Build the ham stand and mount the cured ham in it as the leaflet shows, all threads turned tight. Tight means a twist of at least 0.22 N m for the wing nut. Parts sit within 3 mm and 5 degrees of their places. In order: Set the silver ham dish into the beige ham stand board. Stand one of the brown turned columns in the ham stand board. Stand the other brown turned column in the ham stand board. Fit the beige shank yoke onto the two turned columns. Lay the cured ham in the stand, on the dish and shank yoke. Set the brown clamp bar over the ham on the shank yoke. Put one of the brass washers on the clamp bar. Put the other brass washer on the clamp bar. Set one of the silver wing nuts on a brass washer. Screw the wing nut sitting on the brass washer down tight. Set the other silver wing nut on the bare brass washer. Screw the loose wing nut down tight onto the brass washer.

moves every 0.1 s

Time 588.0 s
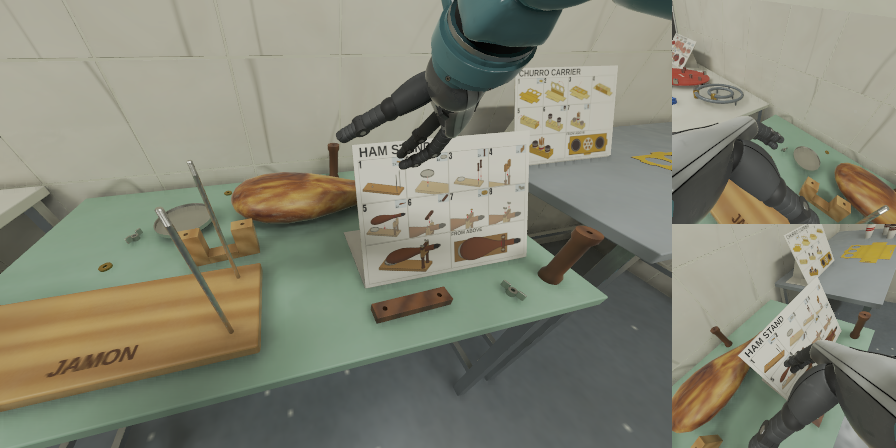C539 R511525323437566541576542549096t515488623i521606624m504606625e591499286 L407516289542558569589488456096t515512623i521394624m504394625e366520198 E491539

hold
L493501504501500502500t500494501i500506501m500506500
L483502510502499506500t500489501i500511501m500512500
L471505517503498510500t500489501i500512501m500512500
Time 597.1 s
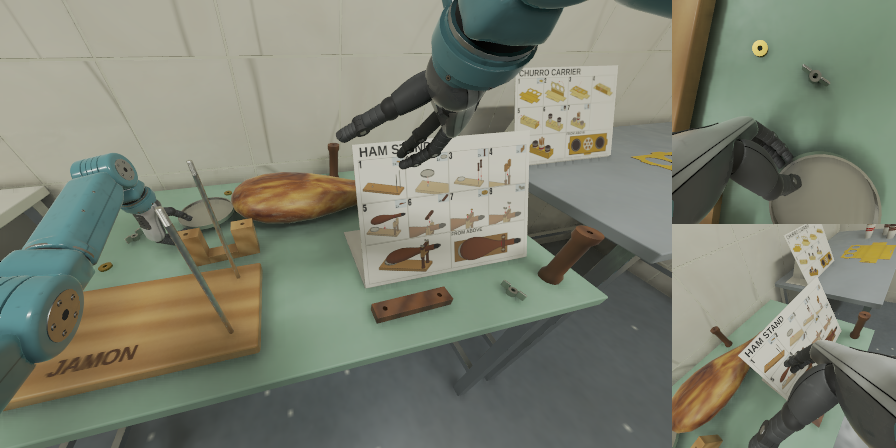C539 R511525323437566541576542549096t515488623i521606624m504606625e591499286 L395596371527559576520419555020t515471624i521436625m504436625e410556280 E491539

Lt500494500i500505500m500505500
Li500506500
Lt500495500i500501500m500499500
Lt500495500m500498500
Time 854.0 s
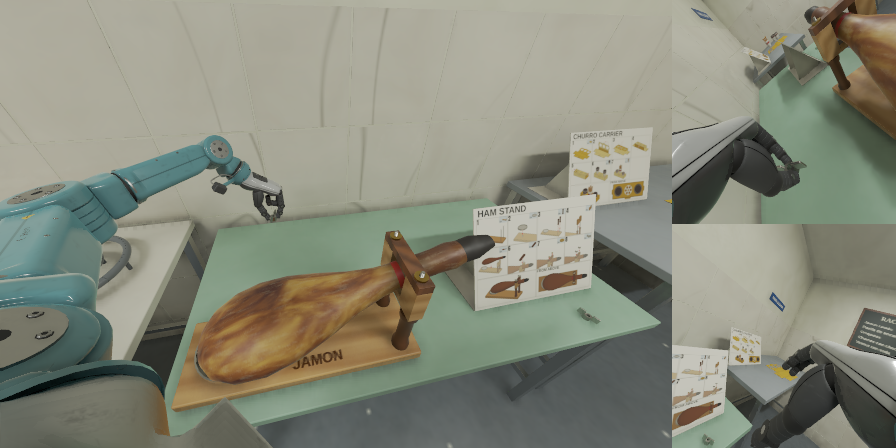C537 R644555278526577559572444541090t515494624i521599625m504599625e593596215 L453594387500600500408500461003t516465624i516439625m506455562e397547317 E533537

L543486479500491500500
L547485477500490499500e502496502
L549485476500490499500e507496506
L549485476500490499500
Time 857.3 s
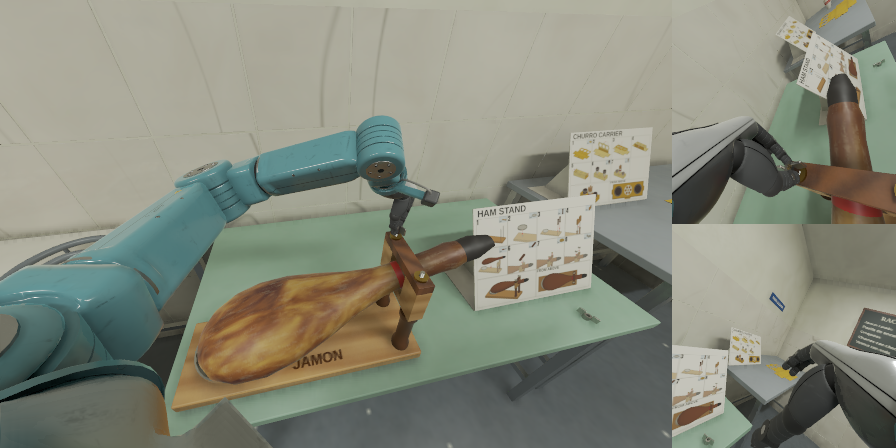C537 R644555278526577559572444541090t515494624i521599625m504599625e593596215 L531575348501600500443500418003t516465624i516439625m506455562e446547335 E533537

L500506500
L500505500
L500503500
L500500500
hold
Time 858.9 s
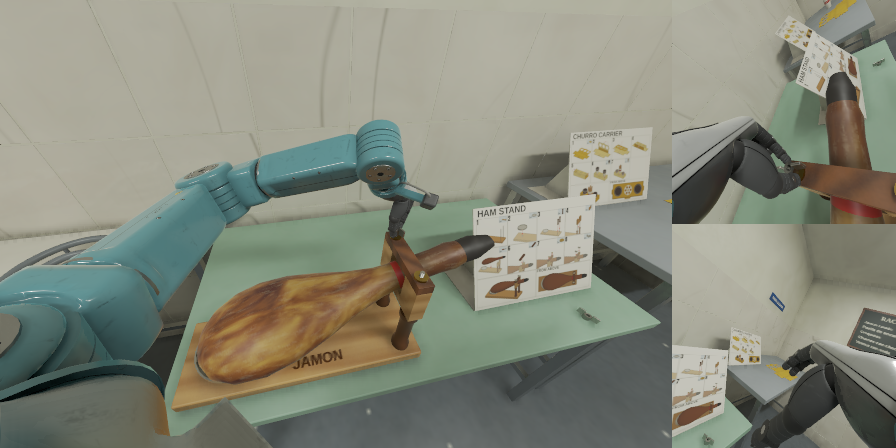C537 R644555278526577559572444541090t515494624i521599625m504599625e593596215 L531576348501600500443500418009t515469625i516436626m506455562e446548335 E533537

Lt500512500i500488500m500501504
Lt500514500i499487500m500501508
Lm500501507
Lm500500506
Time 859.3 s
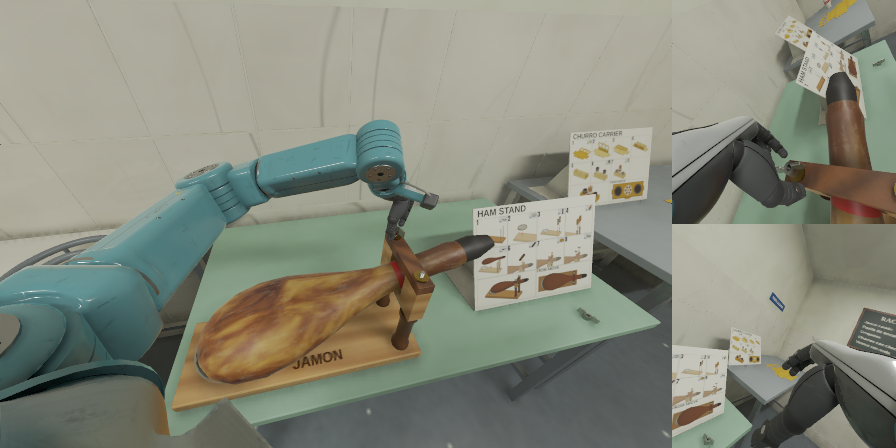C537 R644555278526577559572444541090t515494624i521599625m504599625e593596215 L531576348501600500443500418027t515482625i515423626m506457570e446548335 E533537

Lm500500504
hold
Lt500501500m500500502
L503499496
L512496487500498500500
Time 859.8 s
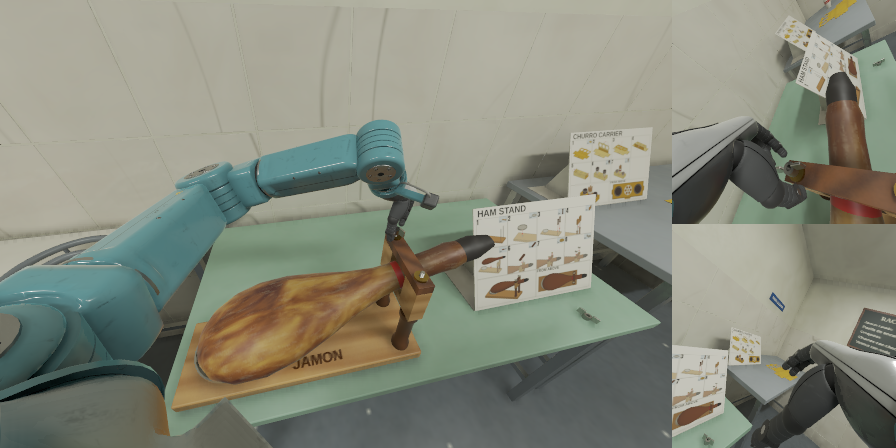C537 R644555278526577559572444541090t515494624i521599625m504599625e593596215 L531576348501600500443500418030t515484625i515422626m506457574e446548335 E533537

L515495475500497501500
L504497464500497501500
L488499464500497500500
L476499477500496500500
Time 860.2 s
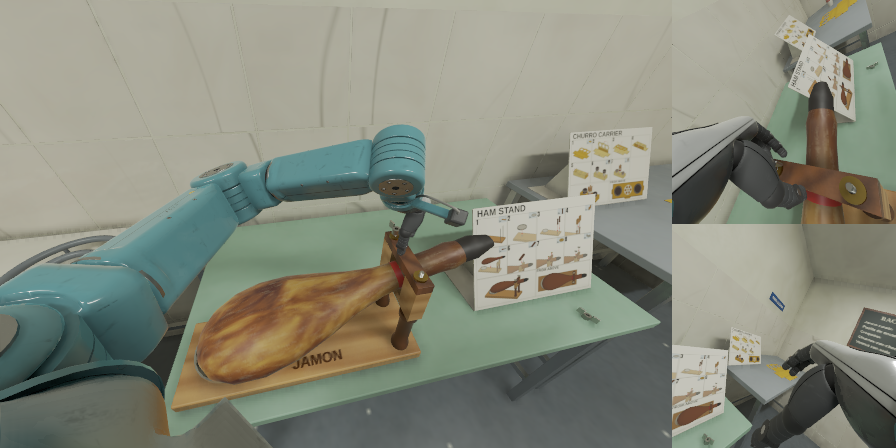C537 R644555278526577559572445541090t515494624i521599625m504599625e593596215 L532574335501600500447500415030t515485625i515422626m506457574e451547335 E533537

L472500497500496500500
L474501517499496501500
L481501528499497501500
L495500531500497500500e489496500
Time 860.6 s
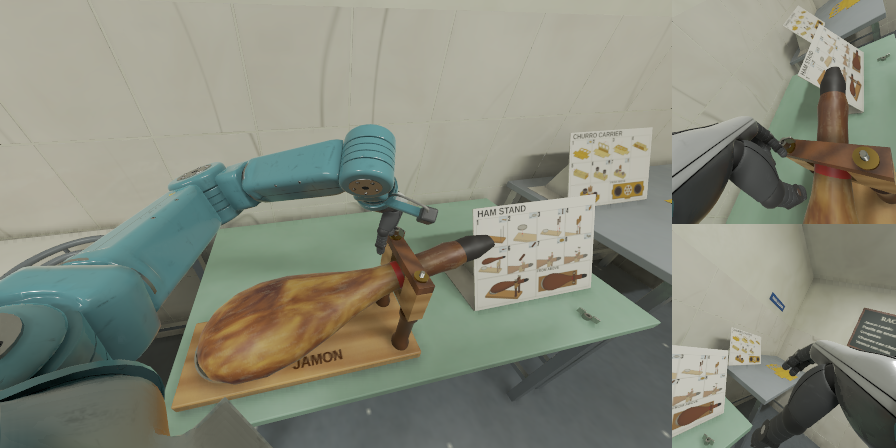C537 R644555278526577559572444541090t515494624i521599625m504599625e593596215 L523574339500600499451500413030t515485625i515422626m506457574e442548335 E533537

L509501526500497500500
L521500516500496500500
L527501503500496500500
L525500488501497500500i501498500
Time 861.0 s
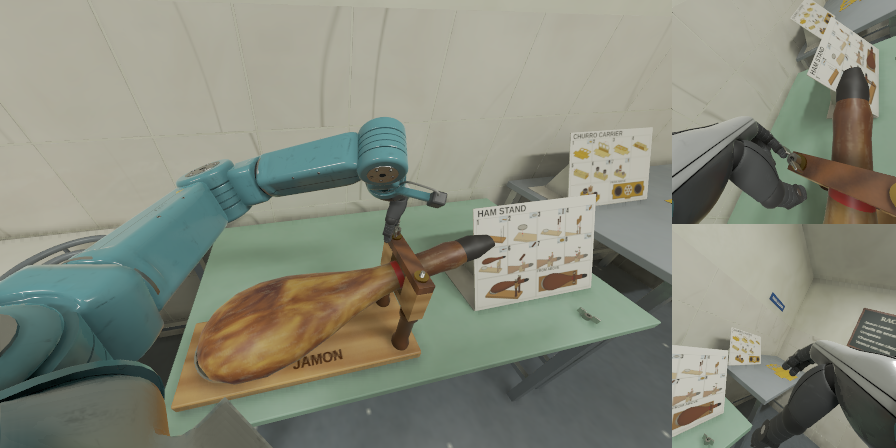C537 R644555278526577559572444541090t515494624i521599625m504599625e593596215 L528574346500600499456499410030t515485625i515423626m506457574e448547335 E533537

L516500477501497500500
L502499473500497500500
L488500476500497500500e495491501
L477500487500497500500e481488502
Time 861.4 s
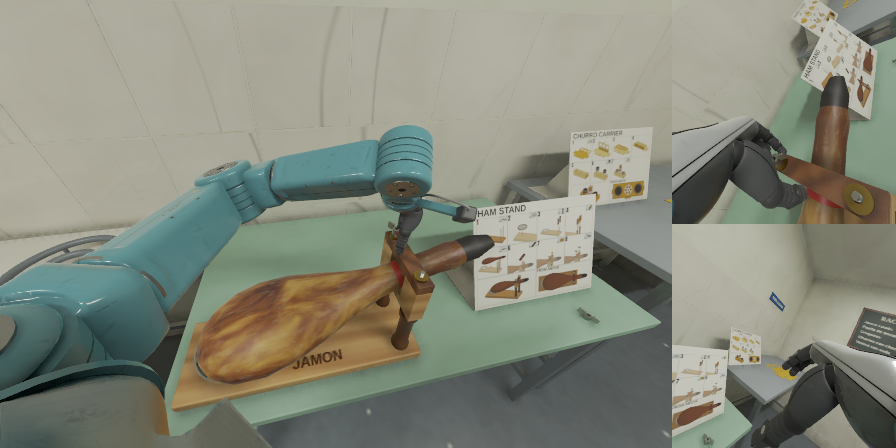C537 R644555278526577559572445541090t515494624i521599625m504599625e593596215 L531574336500600500460500408032t515485625i515418626m506457574e453545335 E533537

L474500501500496500500i500504499e476493501
L479501516499496500500i500505499
L490501525499496501500i499503499
L505502527500496501500
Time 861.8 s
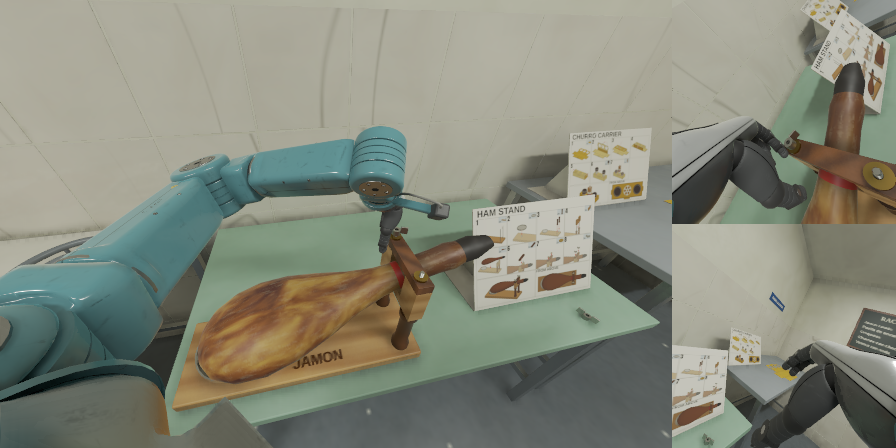C537 R644556278526577559572444541090t515494624i521599625m504599625e593597215 L523575341500600499465500406029t515485625i516426625m506457574e445544336 E533537

L518501521500496500500
L527501507500497500500i499496501
L527500492500497500500i499496501
L519500479501497500500i499496501e525496498
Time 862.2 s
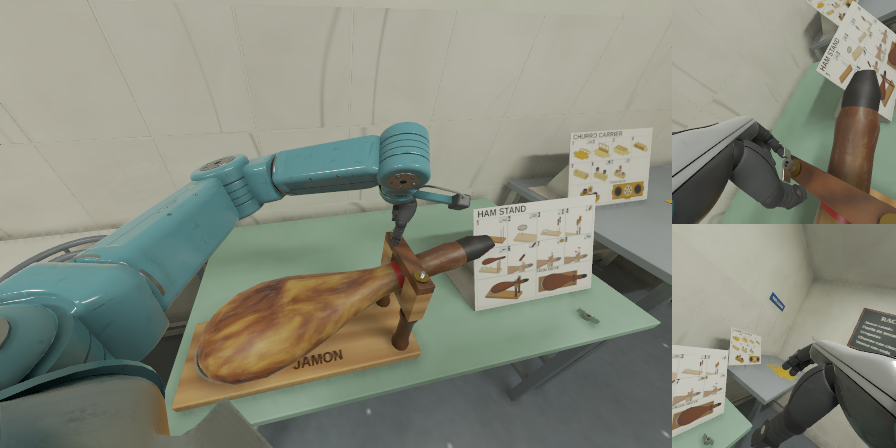C537 R644556278526577559572444541090t515494624i521599625m504599625e593596215 L531575345500600499469499405030t515485625i515423625m506457574e455544335 E533537

L506500474501497500500e512490499
L491500475500497500500i501501500e496483501
L480499483499497500500e483479502
L474500498499496500500i501505500e475481502
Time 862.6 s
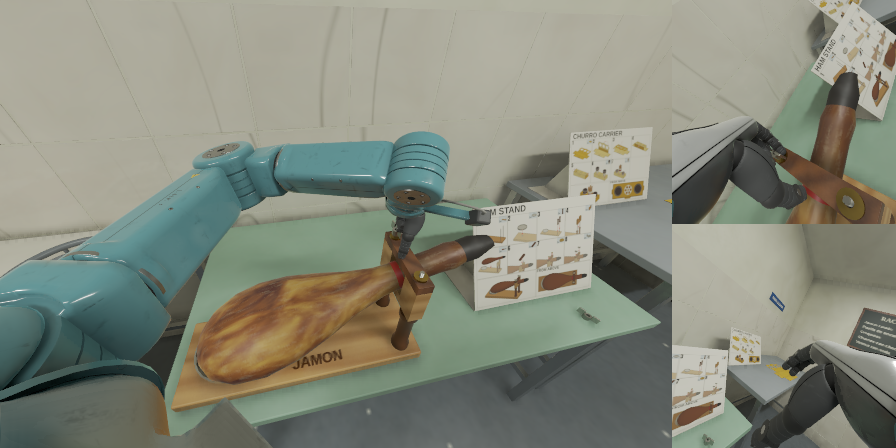C537 R644555278526577559572444541090t515494624i521599625m504599625e593596215 L531575336500600500474500404033t515485625i514417626m506457574e455538335 E533537

L477500512500496500500i500506500e476488501
L487501524500496500500
L500501528500496501500
L515501524500496501500
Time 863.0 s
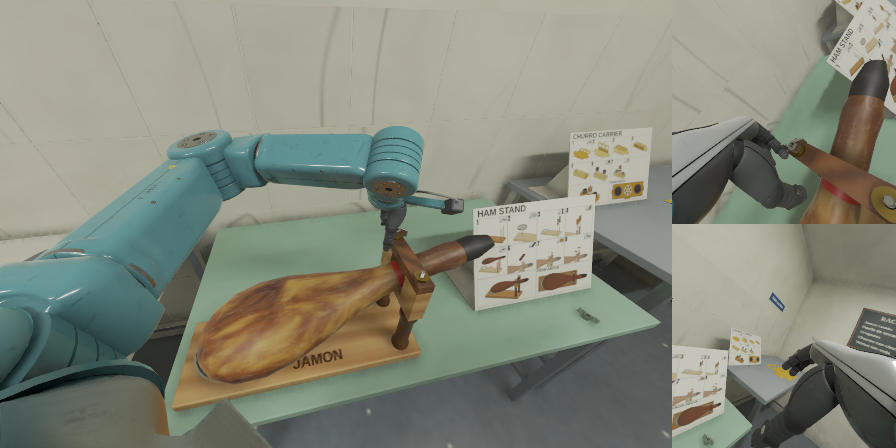C537 R644555278526577559572444541090t515494624i521599625m504599625e593596215 L525575341501600500479500402028t515485625i516426625m506457574e449535335 E533537

L526501511500496500500i500496500
L528501495500497500500i500496500
L521500483500497500500i500496500
L509499475500497499500e514492497
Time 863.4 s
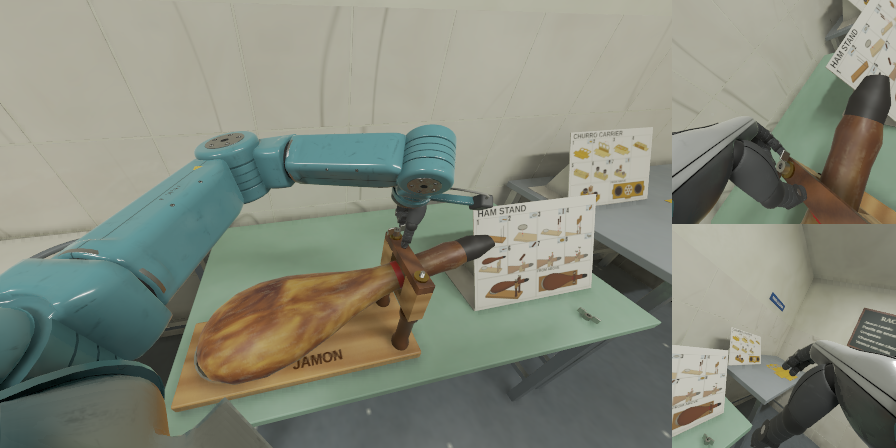C537 R644555278526577559572444541090t515494624i521599625m504599625e593596215 L534575342500600499485499401031t515485625i514420625m506457574e459535334 E533537

L495500474500497499500i501501500e501483498
L482500481500497500500e489478499
L475500494500496501500i501505500e482487501
L475500509500496501500i500506500e479496502
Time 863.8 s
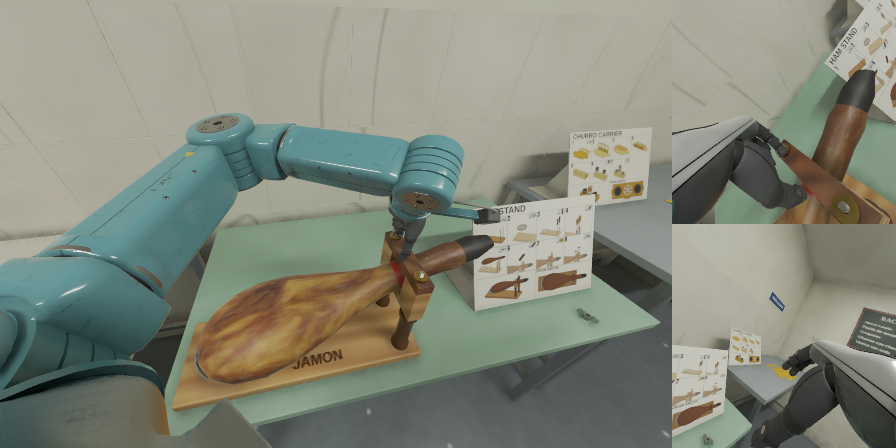C537 R644555278526577559572444541090t515494624i521599625m504599625e592596215 L529575335500600500489500401032t515485625i516419626m506457574e457529334 E533537

L483500521500496500500i499504499e482501502
L497501528499496500500e493502501
L512501526499496500500e510500499
L524501515500496500500i499495501
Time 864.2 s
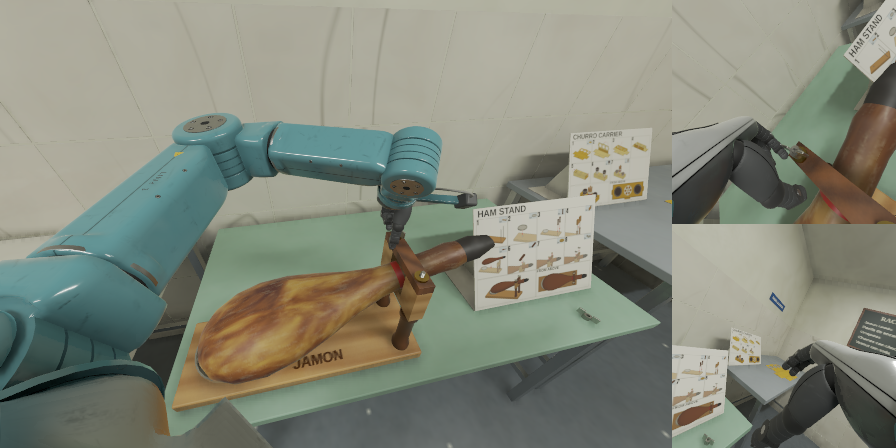C537 R644555278526577559572444541090t515494624i521599625m504599625e593596215 L528575344500600499495499400028t515485625i515426624m506457574e454529334 E533537

L528500500501497500500i499495501
L524500485501497500500
L513500476500497500500i500499500e520496495
L498500473500497500500i501501500e507488496
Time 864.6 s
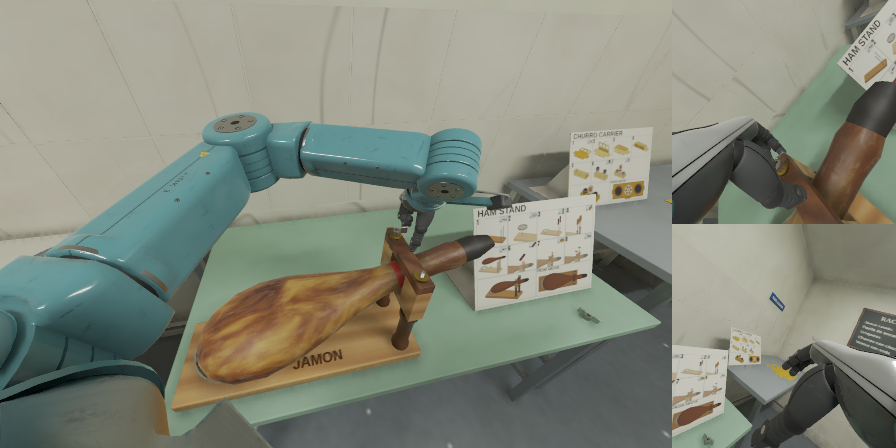C537 R644555278526577559572444541090t515494624i521599625m504599625e593596215 L536575340500600500500500400032t515485625i514418625m506457574e465528332 E533537

L485500478500497500500i501503500e494478497
L475500491500497500500i501505500e482482500
L474500506499496500500e477493503
L481500520499496500500i499503500
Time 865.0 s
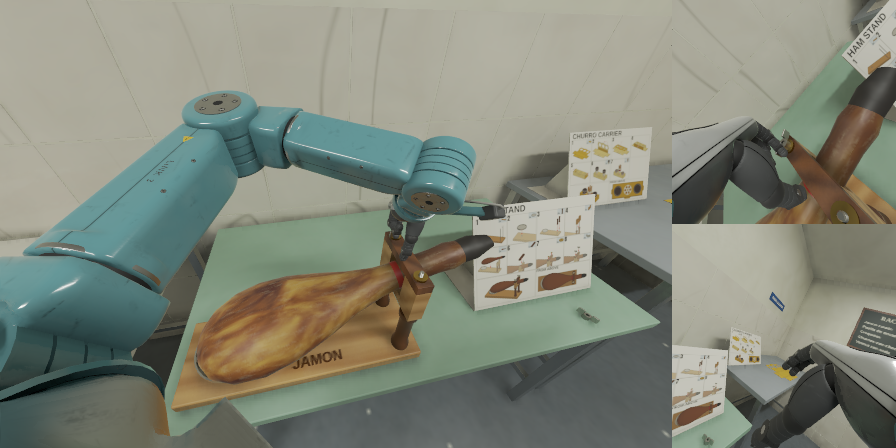C537 R644555278526577559572444541090t515494624i521599625m504599625e593596215 L528576336501600500504500400030t515485625i516423625m506457574e459522332 E533537

L493501526500496501500
L509502524500496501500i499498500
L516502517500496500500i499496500
L510501509500497500500i500496500
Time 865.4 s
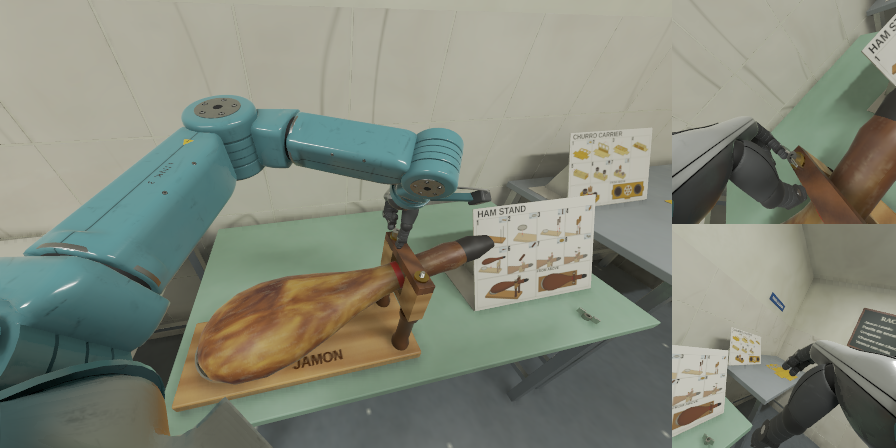C537 R644556278526577559572445541090t515494624i521599625m504599625e593596215 L530576345500600499510499400029t515485625i515425625m506457574e460523332 E533537

L501500504500497500500i500495500
Li501496500
L499500501
Li501500500
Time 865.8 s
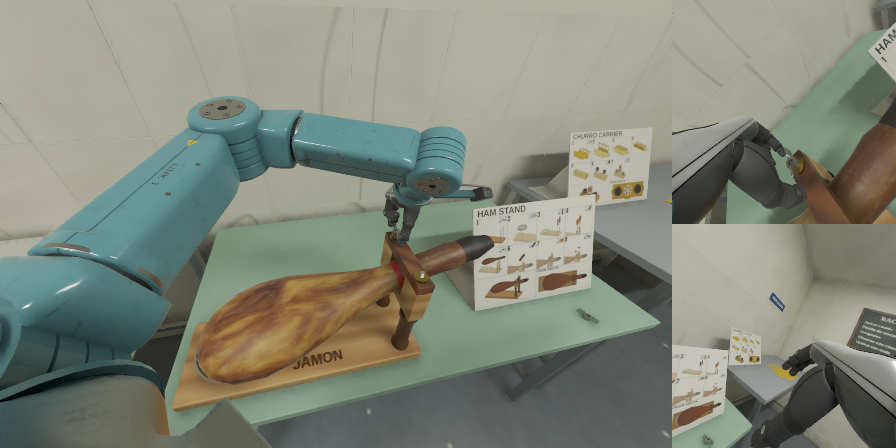C537 R644556278526577559572444541090t515494624i521599625m504599625e593596215 L530576346500600499513499401031t515485625i515420625m506457574e461524332 E533537

Li500501500
Lt500498500
L501501501t500492500i500507500
L502502502t500488500i500512500
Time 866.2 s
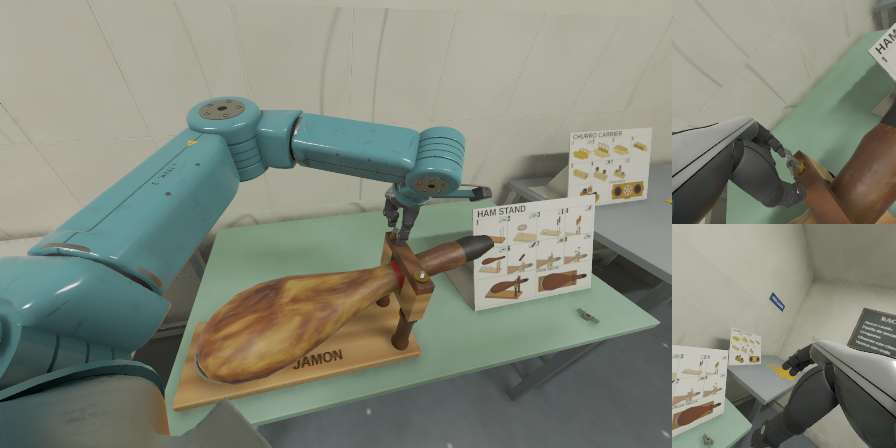C537 R644556278526577559572444541090t515494624i521599625m504599625e593596215 L530576346500600499512499401025t515481625i515424625m506457574e461524332 E533537

L502503503t500488500i500512500
L502503503t500489500i500512500
L503504503t501491497i501508498m500500499
L503505504t503478493i504519494m500500497
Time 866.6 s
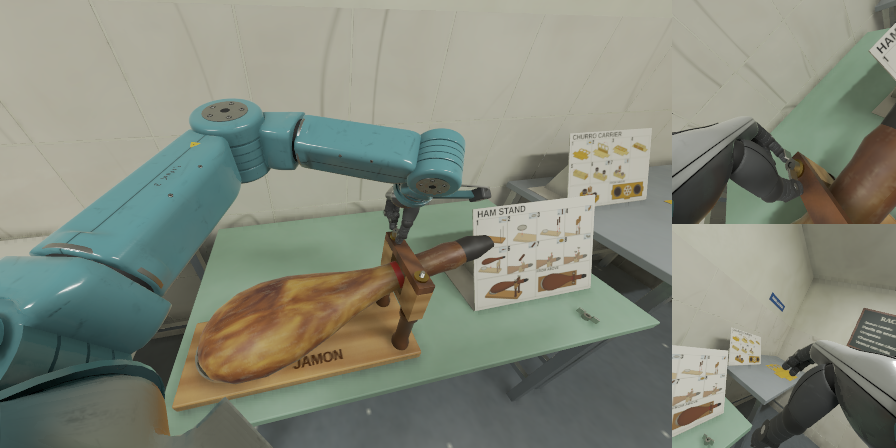C537 R644555278526577559572444541090t515494624i521599625m504599625e593597215 L531577347500600499513499401018t513478626i514432626m506457574e461524333 E533537

L503504504t505466487i505528488
Li505526489m500500497
Lt507464487i505525489m500500497
Lm500500497
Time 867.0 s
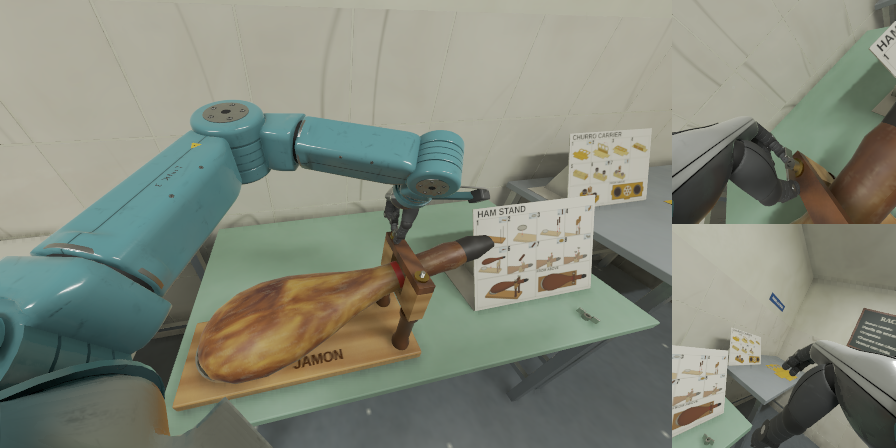C537 R644555278526577559572444541090t515494624i521599625m504599625e593597215 L531577348500600499513499401014t510476624i515437623m507457570e462525333 E533537

Lm500500497
L503502504501501499500i505525490m500500497
L503502504501514499500
L503502504500530499500t511465487m500500497e475500504
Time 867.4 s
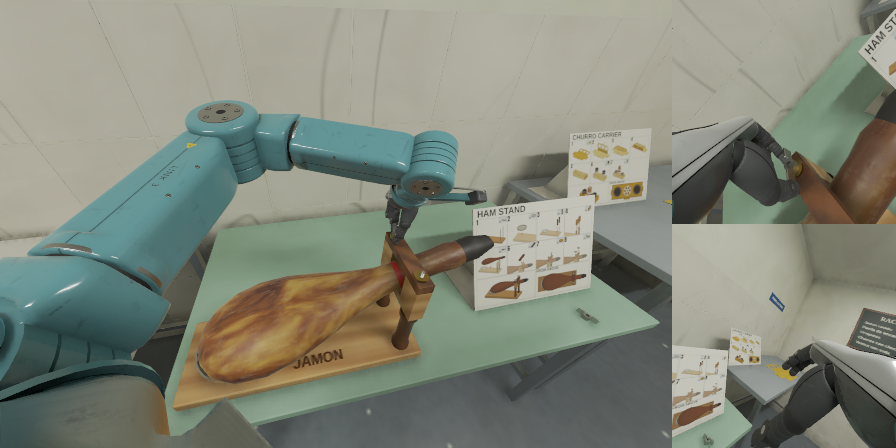C537 R644555278526577559572444541090t515494624i521599625m504599625e593597215 L531578348500600499500499400014t510476624i515437624m507457566e460525333 E533537

L503502504500539499500e466500504
L504502503500541499500
L505502502501539499500t507464487i504524490m500499498
L506502502501535498500
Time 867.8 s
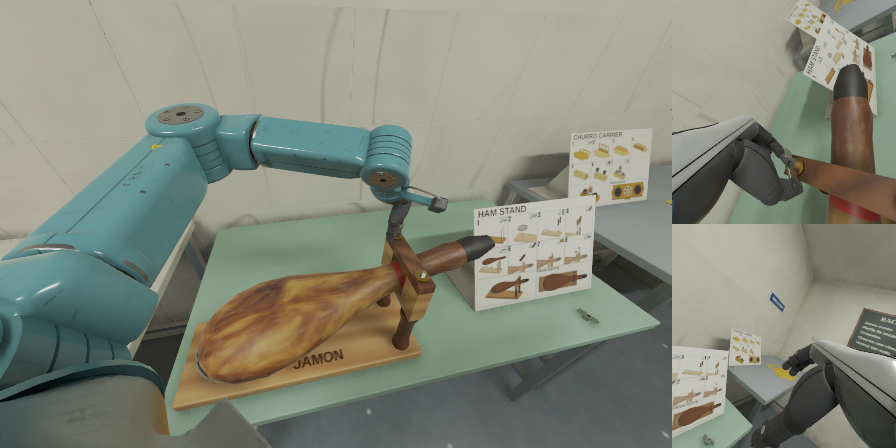C537 R644555278526577559572444541090t515494624i521599625m504599625e593596215 L530577348499600500448499415015t513477624i519438624m507456564e446526334 E533537

L506502501500533498500
L508501498500532499500
L507501492499526500500t506478491i497522490m500499499
L504499488499519499500t503492497
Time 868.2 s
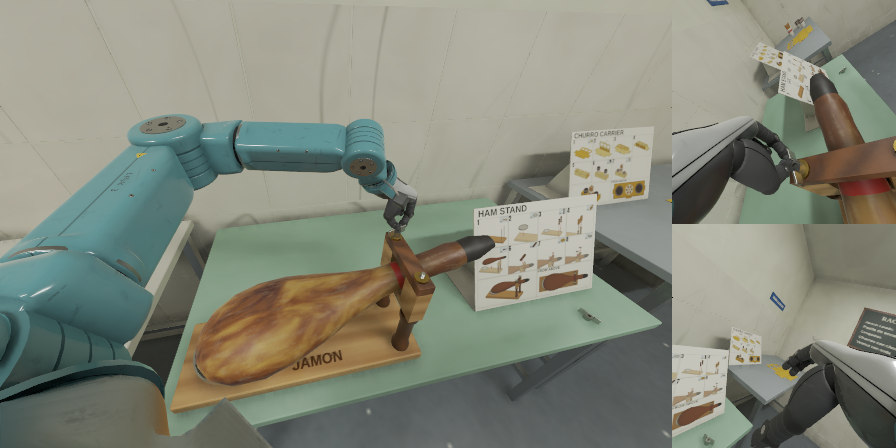C537 R644555278526577558572445541090t515494624i521599625m504599625e593596214 L531578350500600500420500439000t512448616i519446622m507455563e438529333 E533537

L503499489500514499500i499519491e495499499
Re500500500 L502500492500512500500t506494498
L502500491500512500500t506498501i503514495
L502500491499513500500t505503503i501509497
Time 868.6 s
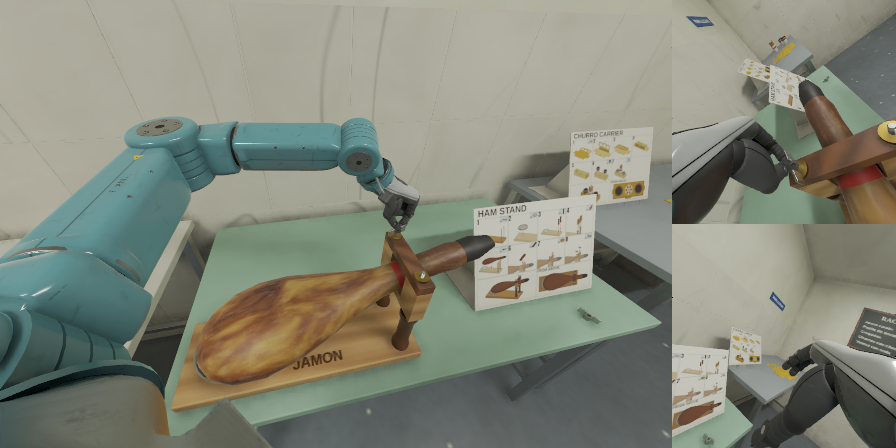C537 R644556278526577558572445541090t515494624i521599625m504599625e593596214 L531578350501600500413501451000t511448617i517446623m507455562e436530334 E533537

L502500491499519500500t505507505i500505499
L502500490500526500500t504519507i498493502m500502508
L502500490500525500500i499492502
L503501489500516500500t504515505
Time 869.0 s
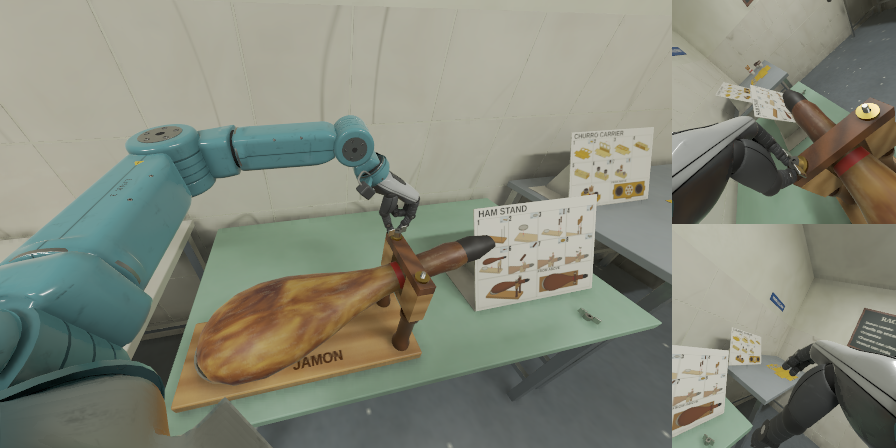C537 R644555278526577558572444541090t515494624i521599625m504599625e593596214 L530577350501600500403500476000t514462623i515439625m507457568e436532334 E533537

Li499496501m499500503
Lt501502500m499500502
Lm500500502
L501499498500500500500i500499500m500500502
Lm500500502
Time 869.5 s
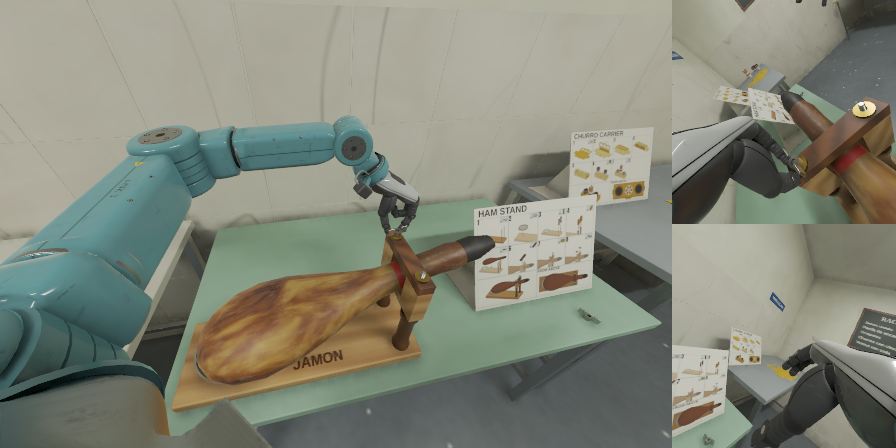C537 R644555278526577558572444541090t515494624i521599625m504599625e593596214 L530577350501600500402501479006t516468624i515437626m506457572e435533334 E533537

Lm500500502
Li500499500
Lm500499501
L500500500500500500500i500500501
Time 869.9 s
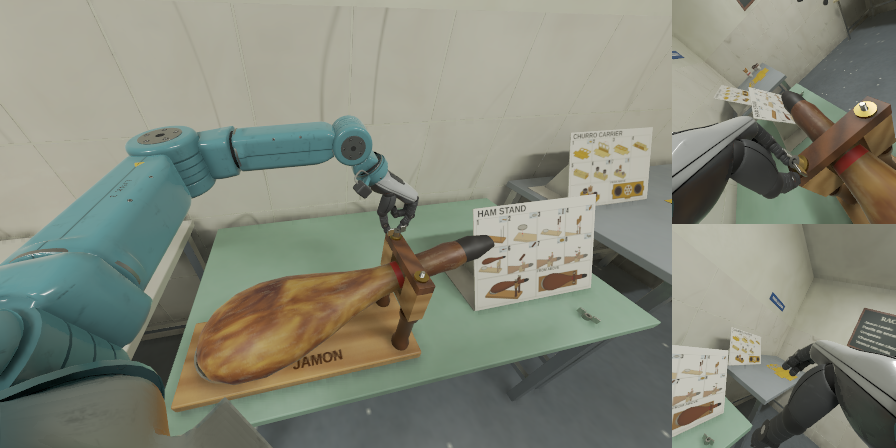C537 R644555278526577559572444541090t515494624i521599625m504599625e593596215 L530577351501600500402501479005t516468624i515438625m506457573e435533334 E533537

L500500500
hold
hold
L500500500500500500500i500501499
Li500502499
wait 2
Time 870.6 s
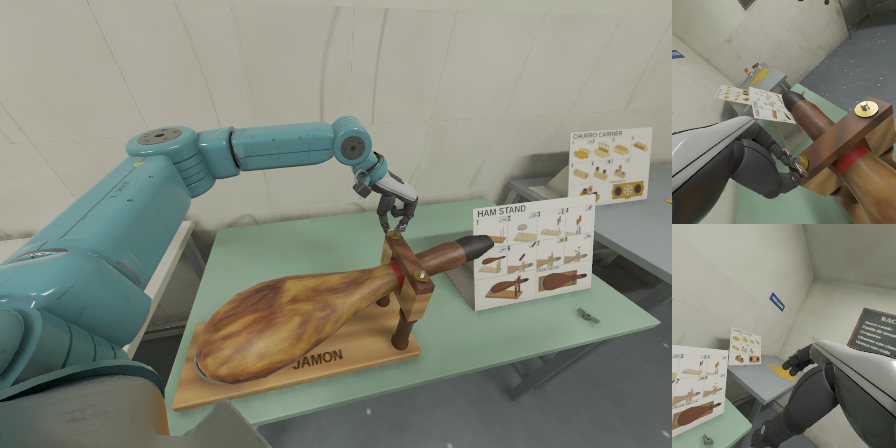C537 R644555278526577559572444541090t515494624i521599625m504599625e593596215 L530577351501600500402501479005t516468624i515438626m506456574e435533334 E533537

L501500498500496500500t500503500i500497499
L501500497501490500500t500508500i500491499
L501499497501487500500i500490499
L501497498500488500500i500490500
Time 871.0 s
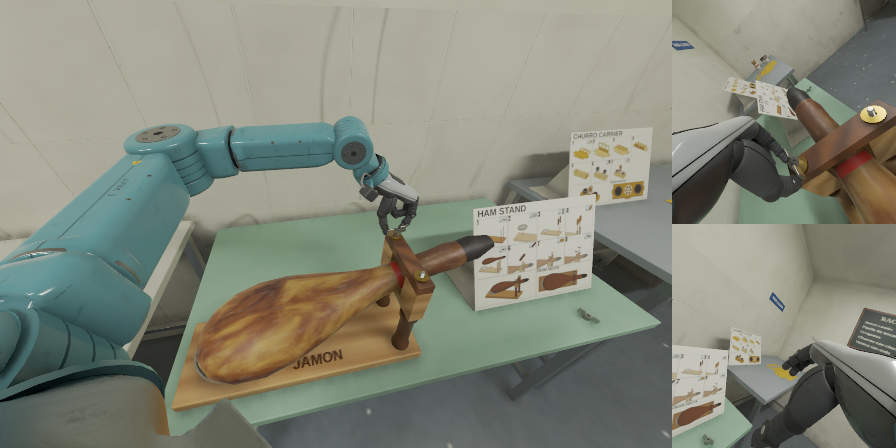C537 R644555278526577559572444541090t515494624i521599625m504599625e593596215 L530577350501600500405501467014t515474624i515432625m506456574e435532334 E533537

L500487500500492500500i500496500
L500475500t500501500i500501501
L500467499
L500469500
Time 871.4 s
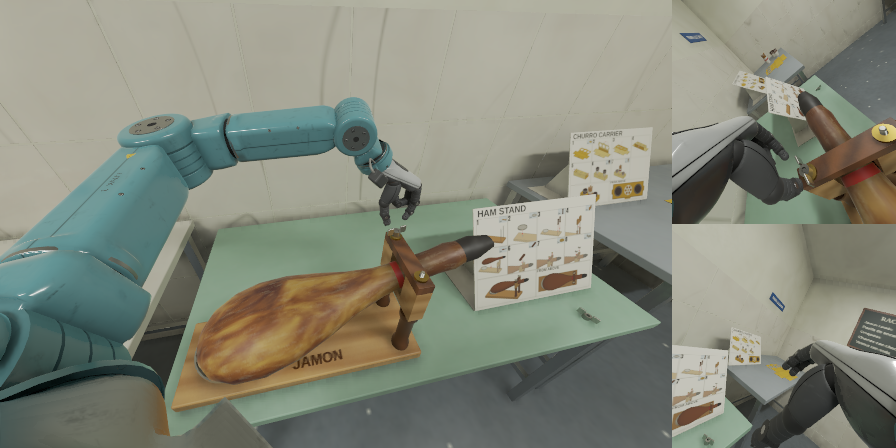C537 R644555278526577559572444541090t515494624i521599625m504599625e593596215 L530570350501600500408501461018t515476624i515429625m506456574e435528334 E533537

L500481500
L500493500
hold
hold
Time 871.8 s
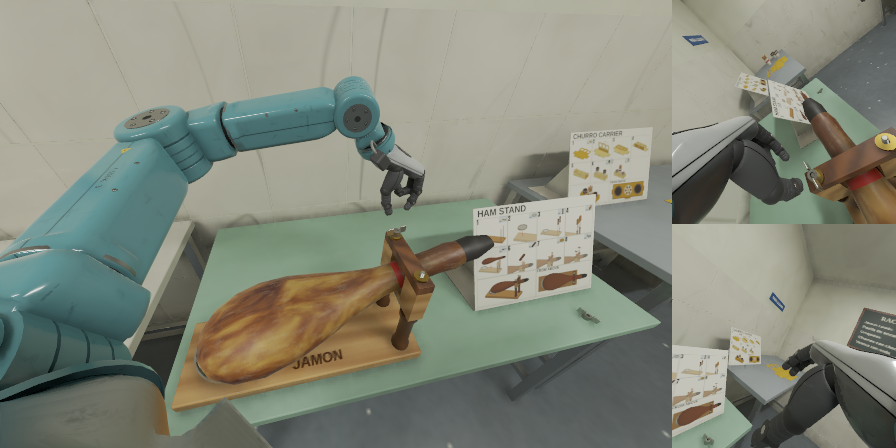C537 R644555278526577559572444541090t515494624i521599625m504599625e593596215 L530563350501600500408501461018t515476624i516430625m506456574e436527333 E533537

hold
L501505497500493500500e501494500
L502510495500485501500
L503512493500482501500
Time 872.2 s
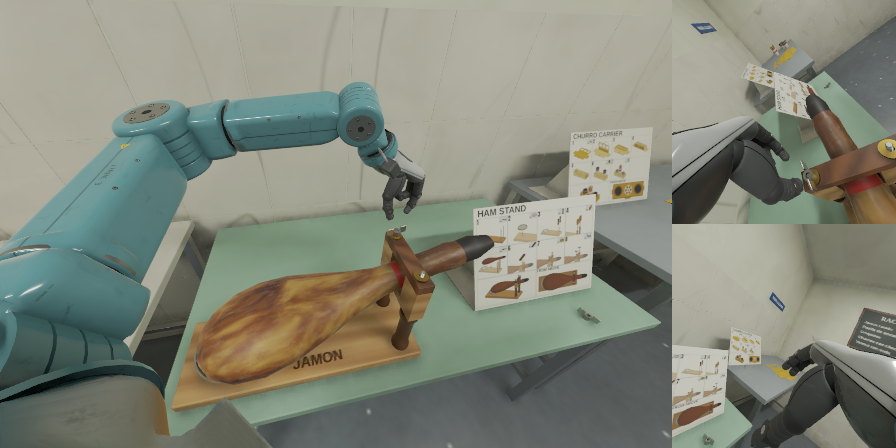C537 R644555278526577559572444541090t515494624i521599625m504599625e593596215 L531565349501600500412501452018t515476624i516430625m506456574e436525333 E533537

L503512493500482501500
L501508496500482500500
L500503499500481500500
L500500500500481500500
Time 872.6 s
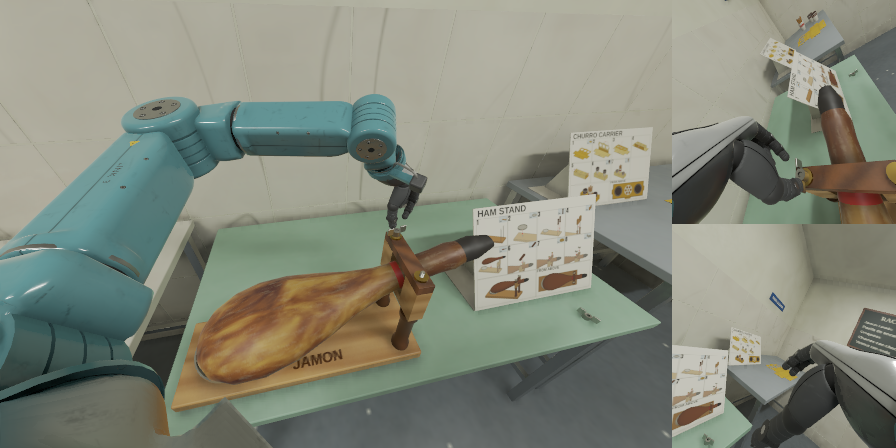C537 R644555278526577559572444541090t515494624i521599625m504599625e593596215 L531569347500600500429500430018t515476624i516430625m506456574e440524333 E533537

L501499499500482500500
L500500499500482500500
L500500500500482500500
L500500500500482500500e515492498
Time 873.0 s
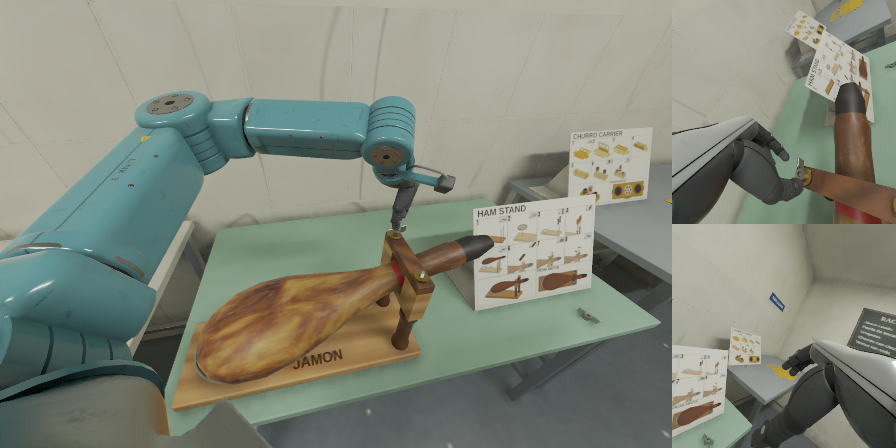C537 R644555278526577559572444541090t515494624i521599625m504599625e593596215 L531568347500600500452500412018t515476624i516430625m506456574e445522333 E533537

L500500500500482501500
L500500500500482501500
L500501500501482500500
L500504500501484500500
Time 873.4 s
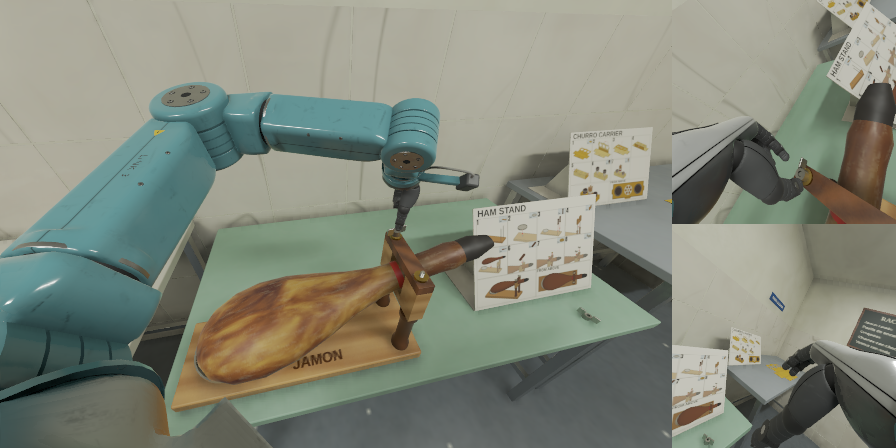C537 R644555278526577559572444541090t515494624i521599625m504599625e593596215 L531569347500600501477501403018t515476624i516430625m506456574e451520332 E533537

L500510500500488500500
L500518500500493500500
L500524500
L500517500
